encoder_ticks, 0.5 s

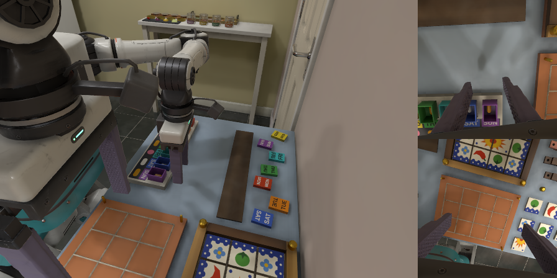R joints 123 52 -83 119 -55 108 -107, 318 -208 224, 0 0 -100, 0 -100 0, 128. L joints 91 27 -81 116 -85 98 -89, 353 67 58, -1 0 -100, 1 -100 0, 56. Torso joints 243. Base. Camera 474 -357 504, -9 78 -62, 99 14 3
3442,2643,1108,3399,1420,3275,836,128,3080,2353,1124,3373,1083,3163,1035,56,243,0,0,2048

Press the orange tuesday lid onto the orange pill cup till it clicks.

3442,2643,1108,3399,1420,3275,835,128,3087,2328,1106,3084,1039,3160,1273,56,243,0,0,2048
